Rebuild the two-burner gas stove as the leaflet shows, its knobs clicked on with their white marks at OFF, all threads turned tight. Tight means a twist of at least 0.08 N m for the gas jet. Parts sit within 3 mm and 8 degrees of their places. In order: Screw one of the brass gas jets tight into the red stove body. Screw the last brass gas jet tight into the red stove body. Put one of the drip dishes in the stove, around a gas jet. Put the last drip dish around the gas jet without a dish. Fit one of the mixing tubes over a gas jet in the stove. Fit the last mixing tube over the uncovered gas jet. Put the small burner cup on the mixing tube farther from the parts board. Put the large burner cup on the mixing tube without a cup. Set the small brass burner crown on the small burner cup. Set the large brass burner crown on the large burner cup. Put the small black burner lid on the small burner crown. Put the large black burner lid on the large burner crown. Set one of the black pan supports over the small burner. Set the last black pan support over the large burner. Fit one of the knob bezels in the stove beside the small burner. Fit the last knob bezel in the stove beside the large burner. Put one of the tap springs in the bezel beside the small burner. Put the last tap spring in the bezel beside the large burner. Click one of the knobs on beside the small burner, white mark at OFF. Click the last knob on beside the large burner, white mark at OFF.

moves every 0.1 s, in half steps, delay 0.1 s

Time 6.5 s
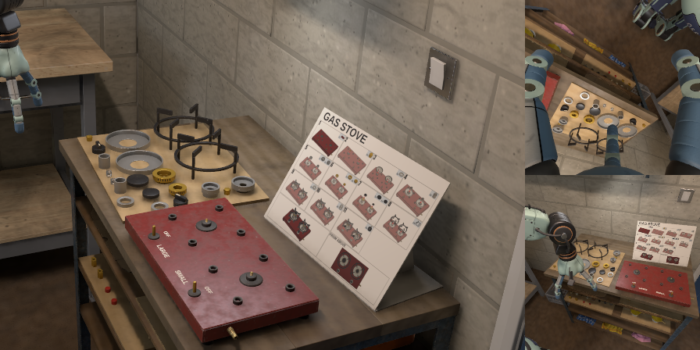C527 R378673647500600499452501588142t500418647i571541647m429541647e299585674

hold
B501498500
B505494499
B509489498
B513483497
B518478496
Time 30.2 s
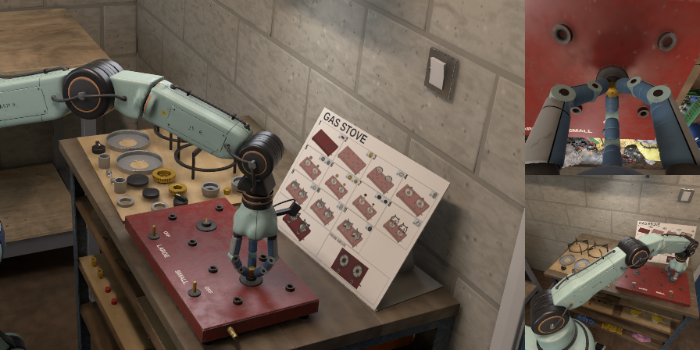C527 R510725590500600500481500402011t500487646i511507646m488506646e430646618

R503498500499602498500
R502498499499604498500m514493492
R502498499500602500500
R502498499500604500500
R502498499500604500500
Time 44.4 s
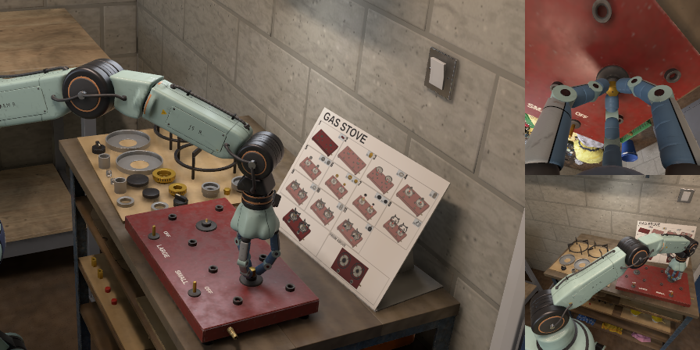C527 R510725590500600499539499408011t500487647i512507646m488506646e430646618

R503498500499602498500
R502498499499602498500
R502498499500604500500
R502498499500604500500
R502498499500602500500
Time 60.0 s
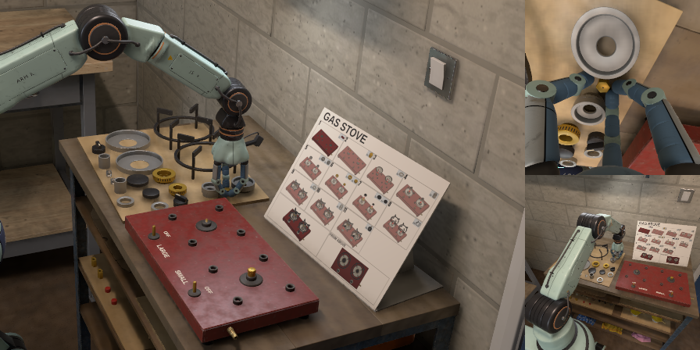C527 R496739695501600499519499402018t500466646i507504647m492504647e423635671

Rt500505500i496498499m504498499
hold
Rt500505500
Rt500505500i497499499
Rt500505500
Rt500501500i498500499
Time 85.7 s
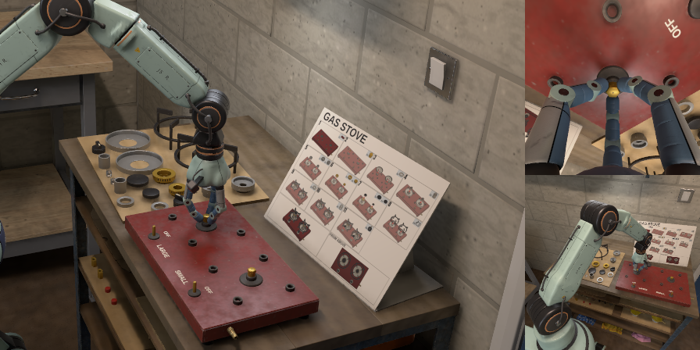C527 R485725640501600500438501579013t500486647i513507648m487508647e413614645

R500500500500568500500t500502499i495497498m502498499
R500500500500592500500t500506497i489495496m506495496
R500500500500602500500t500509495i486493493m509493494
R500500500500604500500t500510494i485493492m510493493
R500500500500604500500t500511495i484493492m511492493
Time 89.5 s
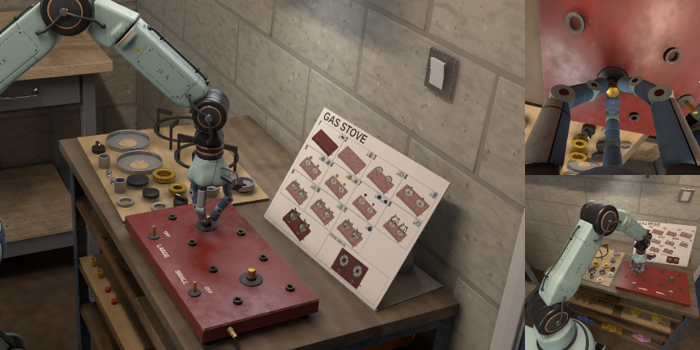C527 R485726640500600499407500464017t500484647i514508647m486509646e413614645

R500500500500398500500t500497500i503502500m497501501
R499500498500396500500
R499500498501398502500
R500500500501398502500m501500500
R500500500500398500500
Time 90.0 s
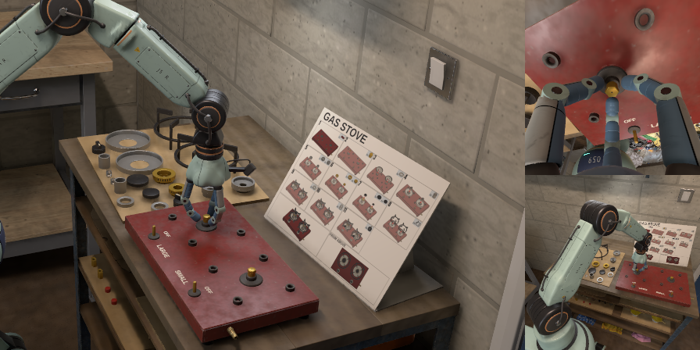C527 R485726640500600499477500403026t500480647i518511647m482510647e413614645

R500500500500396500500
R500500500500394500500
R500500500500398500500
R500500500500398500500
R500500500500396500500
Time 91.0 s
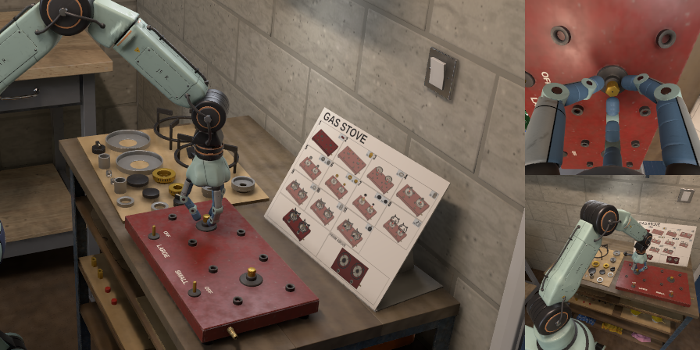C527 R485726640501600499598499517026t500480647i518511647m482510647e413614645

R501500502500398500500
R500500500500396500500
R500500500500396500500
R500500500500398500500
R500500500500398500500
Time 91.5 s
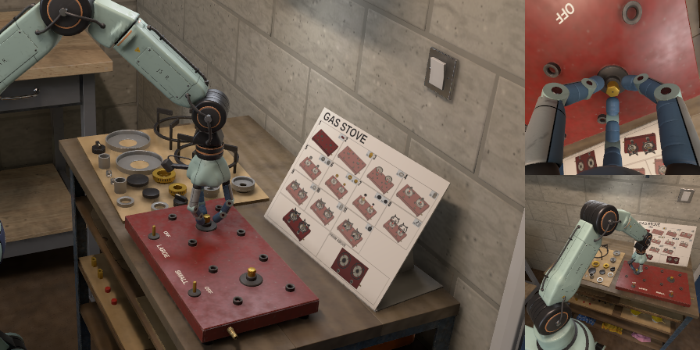C527 R485726640501600499540500591026t500480647i518511647m482510647e413614645

R500500500500396500500
R500500500500396500500
R500500500500396500500
R500500500500404500500
R500500500500440500500
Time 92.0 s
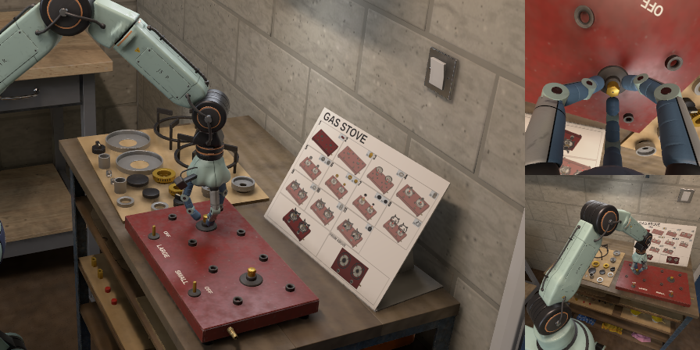C527 R485726640500600500447500585026t500480647i518511647m482510647e413614645

hold
hold
R500500500499500498500
hold
hold
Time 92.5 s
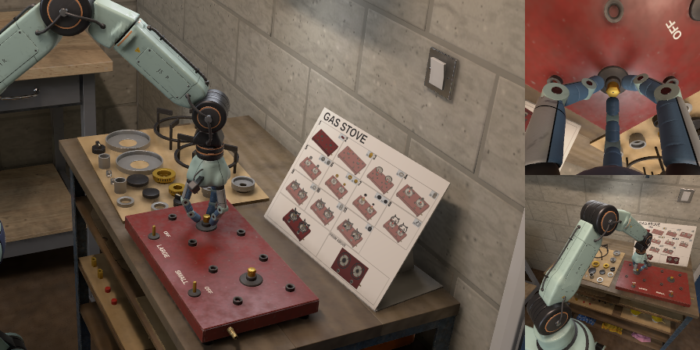C527 R485726640501600499432501574026t500480647i518511647m482510647e413614645

R500500500500502500500t500505500i495497500m505497500
R500500500500504500500
R500500500500506500500t500505500i495497500m505497500
R500500500500512500500t500505500i495497499m506497499
R500500500500524500500t500505500i495497499m505497499
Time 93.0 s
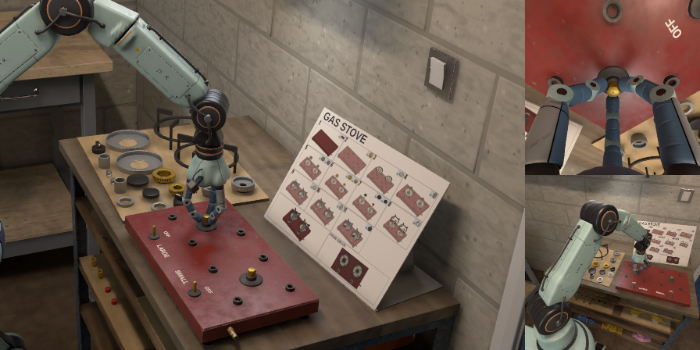C527 R485726640501600499435501576015t500485647i514508647m487508647e413614645

R500500500500538500500t500501500i498499499m502499499
R500500500501566502500t500504497i493497496m507495496
R500500500501590502500t500508495i488494493m511492493
R500500500500600500500t500511494i485493491m514490491
R500500500500604500500i485493492
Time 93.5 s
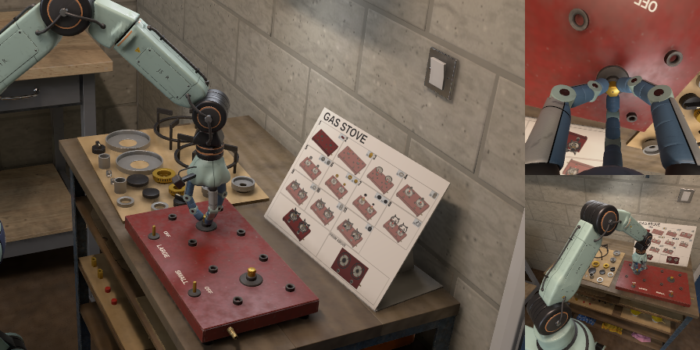C527 R485726640500600500489500599011t500487646i513506646m489507647e413614645

R500500500500604500500
R500498500500604500500
R500498500500602500500
R500498500500602500500
R500498500500602500500
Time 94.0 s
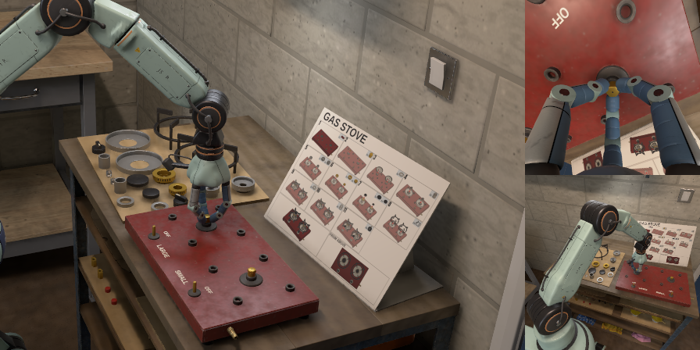C527 R485726640500600499577500564010t500487646i512506646m489507647e413614645

R500498500500604500500
R500498500500602500500
R500498500500604500500
R500498500500604500500
R500498500500604500500
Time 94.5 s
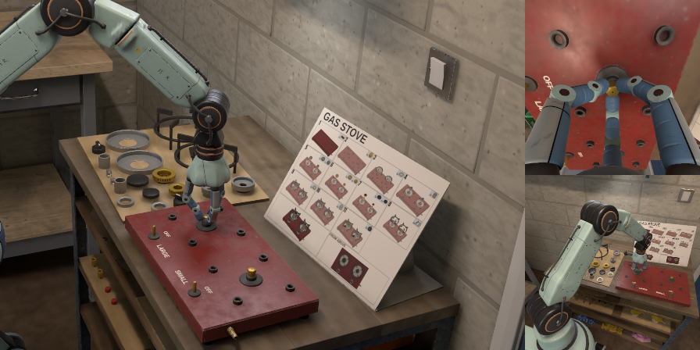C527 R485726640500600499596500471010t500487646i512506646m489506647e413614645

R500498500499604498500
R500498500499604498500
R502498499502604499500
R502498499502604499500
R500498500500602500500
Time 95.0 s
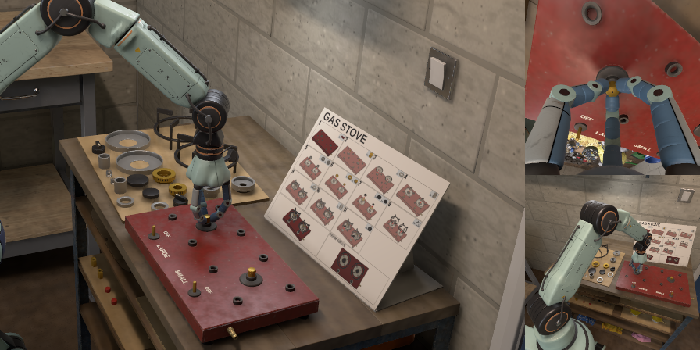C527 R485726640500600500528500404010t500486646i512506646m489506647e413614645

R500498500500602500500i487495493
R500498500500604500500
R500498500499604498500
R502498499499604498500
R502498499500604500500
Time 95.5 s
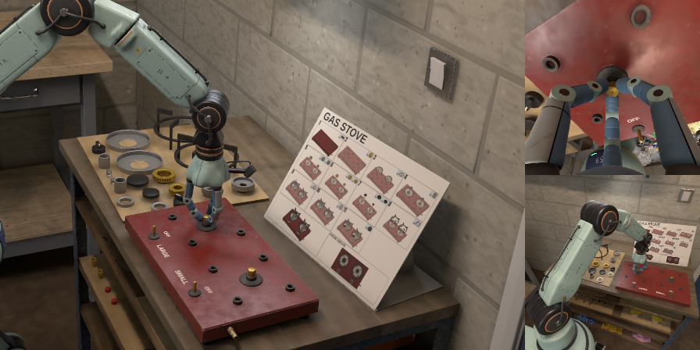C527 R485726640501600499436500423011t500487646i511507646m488506647e413614645

R502498499500604500500
R500498500500598500500
R500498500500558500500
R502498499500518500500
hold
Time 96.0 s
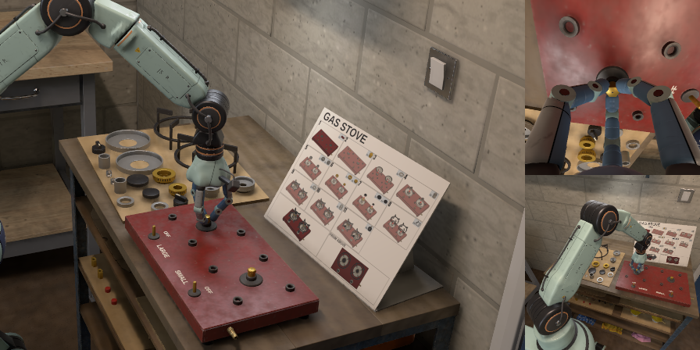C527 R485726640500600499401500488011t500487646i511507646m488506647e413614645

R500498500
Rt500508496i490494495m511494494
Rt500503499i497498498m504498498
R500498500500494500500t500499500i501501500m499500500
R500498500500476500500t500497500i502502500m497501500
R500500500500454500500t500495500i504502500m496502500
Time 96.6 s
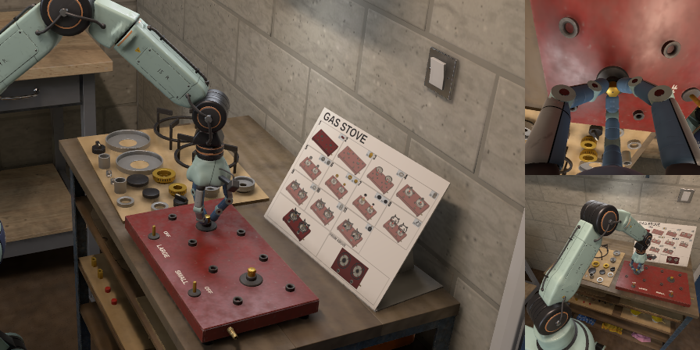C527 R485726640500600499402500480015t500485646i513508647m486507647e413614645

R500500500500426500500t500494500i505502500m495504500
R500500500500406500500t500496500m496503500
R500500500500396500500i502501500m498501500
R499500498500394500500
R499500498500394500500
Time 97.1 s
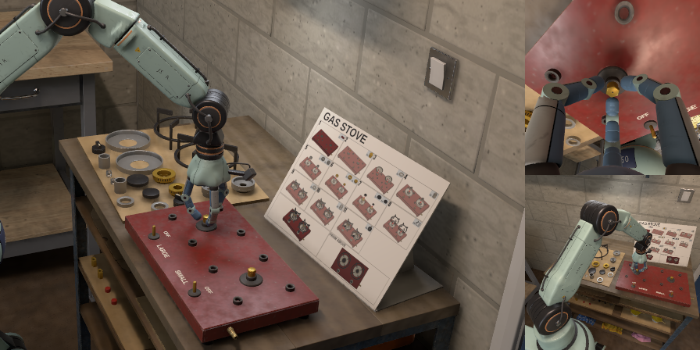C527 R485725640500600499452500412025t500480646i518510647m482510647e413614645

R500500500500392500500
R500500500500392500500
R500500500500394500500
R500500500500392500500
R500500500500392500500
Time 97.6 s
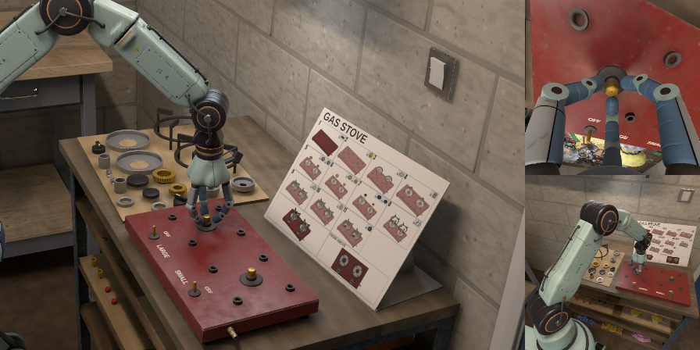C527 R485725640501600499550499413025t500480646i518510647m482510647e413614645

R500500500498394501500
R500500500498392501500
R500500500500394500500
R500500500500392500500
R500500500500394500500
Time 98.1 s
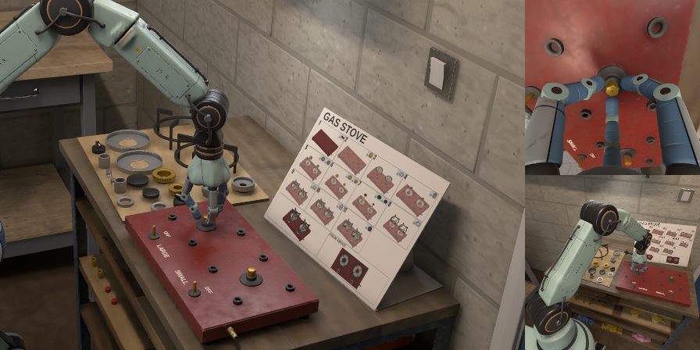C527 R485725640501600499600499497025t500480646i518510647m482510647e413614645

R500500500500392500500
R500500500498392501500
R500500500498392501500
R500502500500394500500
R500500500500400500500
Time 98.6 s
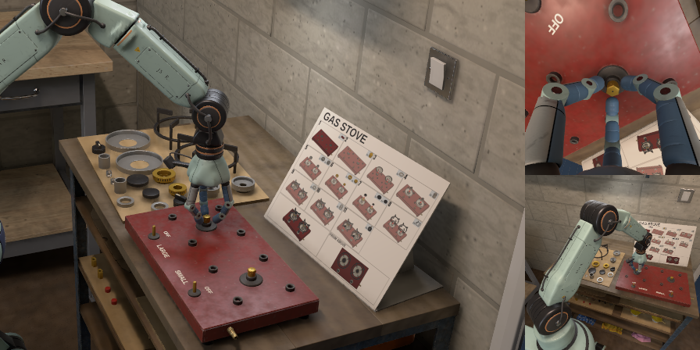C527 R485726640501600499554500584025t500480646i518510647m482510647e413614645

R500500500500438500500
hold
hold
hold
R500500500500502500500t500505500i495497500m506497499
R500500500500504500500
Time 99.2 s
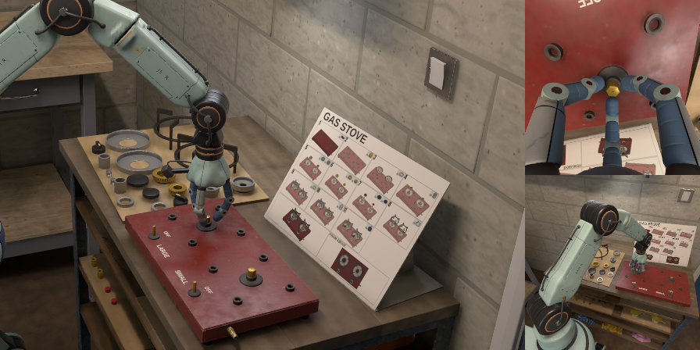C527 R485726640501600499530500596025t500480646i517510647m482510647e413614645

R500500500500506500500t500505500i495497500
R500500500500510500500t500505500i495497500m504498500
R500500500500524500500t500504500i499499499m504498500
R500500500500540500500t500501500i497498499m501500500
R500500500500568500500t500506496i489494494m508495495
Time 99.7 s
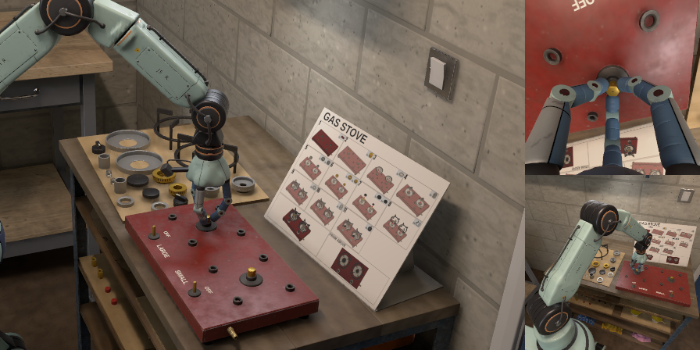C527 R485726640501600499544500590013t500486647i514507647m488507647e413614645

R500500500500594500500t500511493i482491489m514491490
R500500500500604500500t500512493i482491489m515490490
R500498500500606500500t500513493i480491488m516490489
R500498500500608500500t500515492i479490487m518489488
R500498500500608500500t500516492i478489486m519488487
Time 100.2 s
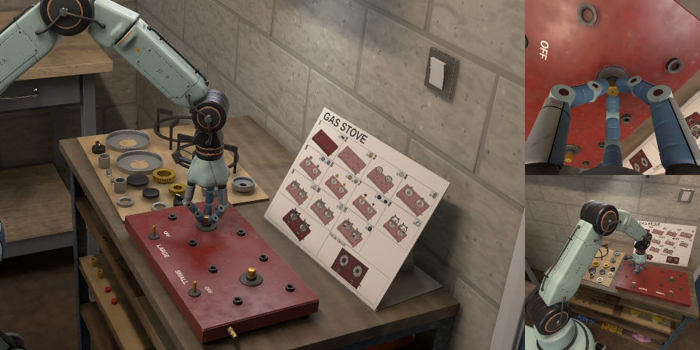C527 R485726640500600499598500521010t500487646i512506646m489507646e413614645

R500498500502608499500
R500498500502608499500
R500498500500608500500
R502498499500608500500
R502498499500606500500
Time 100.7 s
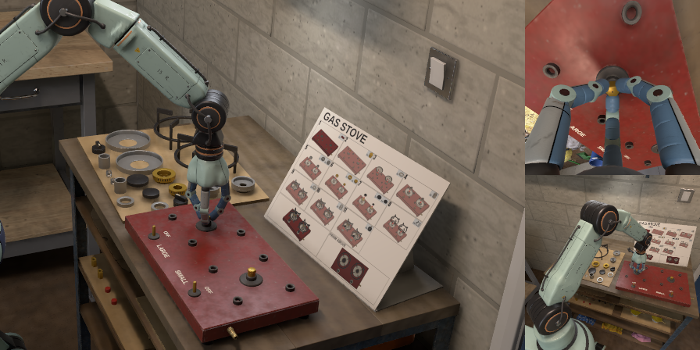C527 R485726640500600499569499428010t500487646i512506646m489506646e413614645

R500498500500604500500
R500498500500588500500
R502498499499572498500
R502498499499556498500t500511494i484495491m512490492
R503498500500544500500t500513493i481495490m513488491
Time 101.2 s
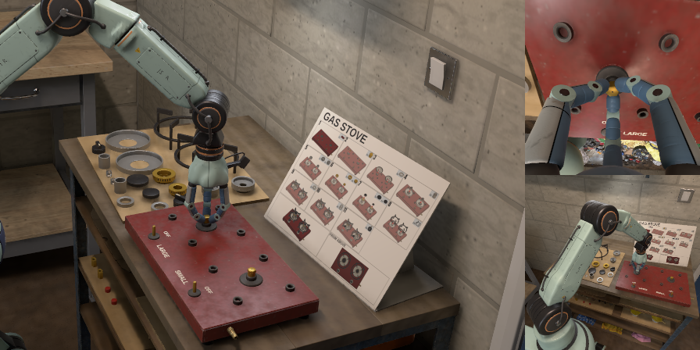C527 R485726640500600499493499400010t500487646i513505646m490508646e413614645

R503498500500534500500t500515492i478494488m515486489
R502498499500526500500t500516491i476493486m517485487
R502498499500514500500m517484487
Rm516484487
hold
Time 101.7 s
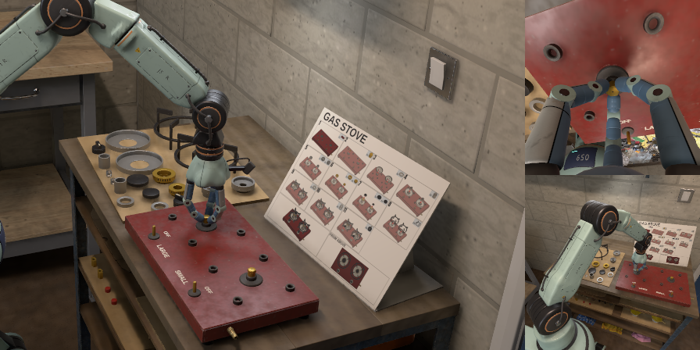C527 R485726640500600499469499405011t500487646i513505647m490508646e413614645

hold
R502500499t500508496i487496494m508491494
Rt500499500i499500500m501500500
Rt500498500i502501500m498501500
Rt500496500i503502500m496502500
Rt500494500i506505500m494502500
R500502500t500494500i504505500m493502500
Rt500497500m496501500
hold
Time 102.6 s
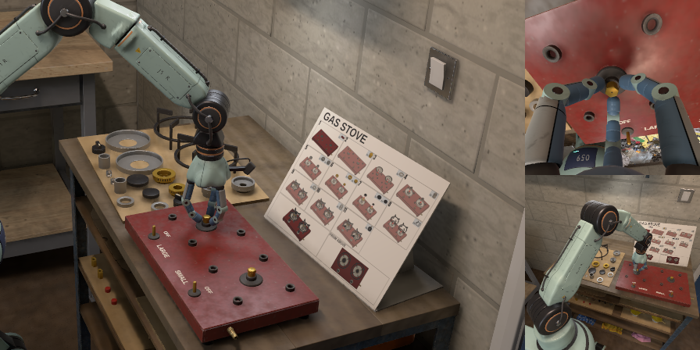C527 R485726640500600499469499405026t500479646i518509647m483511646e414614645

R500494500t500489500i510506500m490505500
R500482500t500477500i520512500m480511501
R495474507t500468500i528517500m471516501
R490474519t500465500i532519500m467519500
R481480536500494500500t500467500i530518499m469518499
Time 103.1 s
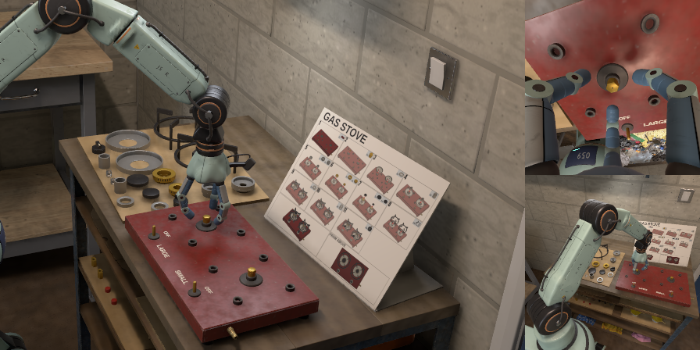C527 R484722641500600499469499405080t500451647i541524648m459524648e411612646

R472486551500488500500i520512499
R470488557500478500500
R468492557500468500500t500497499
R466494559500458500500
R467496560501450502500
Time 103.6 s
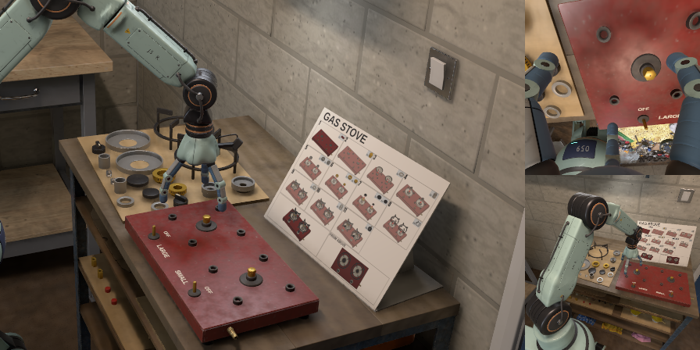C527 R477719655501600499489499401137t500423647i566538647m434538647e404606652

R469498559501442502500
R468498557500432500500
R468498557500428500500
R468500557501426502500
R470500557501428502500
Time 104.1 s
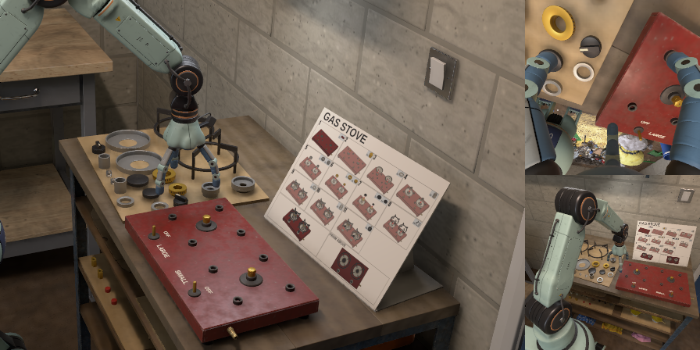C527 R468718672501600499549499413138t500423646i566538647m434538647e399603658

R469500559501426502500
R468500557500426500500
R468500557500426500500
R468500557501426502500
R467500560501426502500
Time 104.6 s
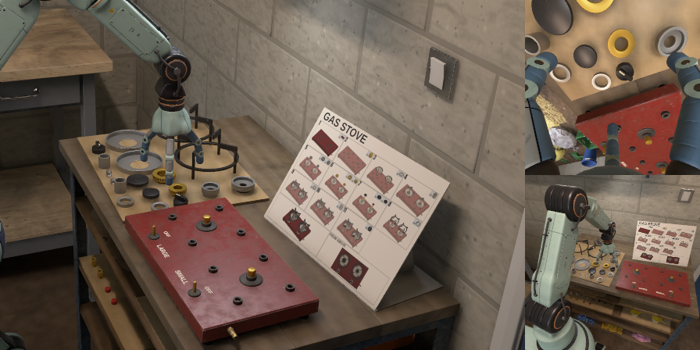C527 R459718688501600499594499466138t500423646i566539647m434539647e395602664

R469500559500428500500
R468502557500426500500
R468502557501424502500
R468504557501426502500
R468506557500428500500
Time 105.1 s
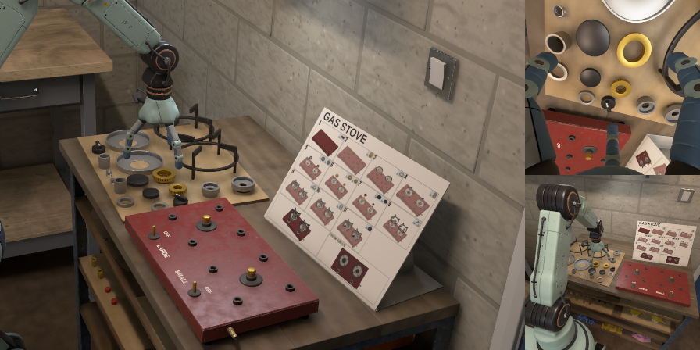C527 R450718704501600500593499536138t500423646i566539647m434539647e392602670

R469506559500426500500
R469508559501428502500
R468514557501432502500
R471520555500440500500
R471524552500450500500
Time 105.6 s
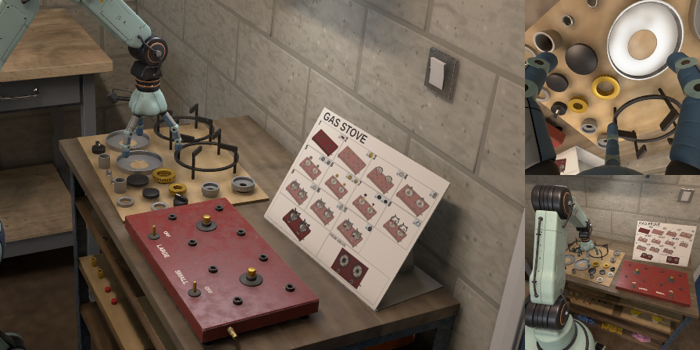C527 R442721720501600500550500587138t500423646i566539647m434539647e390604677

R474528546500458500500
R481532536500470500500
R487536525501480502500
R493536514501488502500
R497530505502494499500
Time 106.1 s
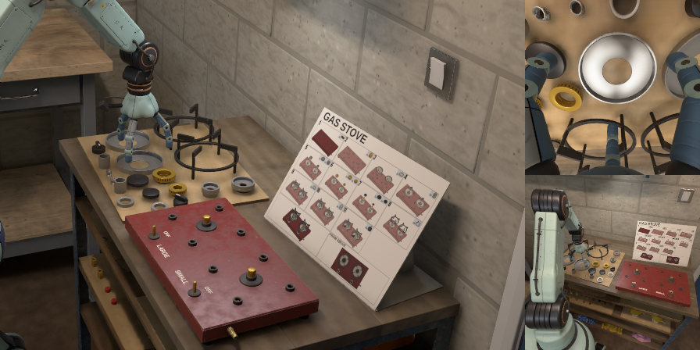C527 R436730730500600499521501598138t500423646i566539647m434539647e392609685

R498522501
R500514500500500500500
hold
hold
hold
